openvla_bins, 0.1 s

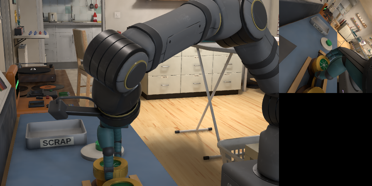R -47 121 577, -1 98 22, -4 -22 97, 48, tips 15 9 105, 16 71 105, 3 69 105. Camera 306, 1 -97 -23

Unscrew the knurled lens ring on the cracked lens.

128 128 128 128 88 118 106 127 125 130 128 129 129 128 129 128
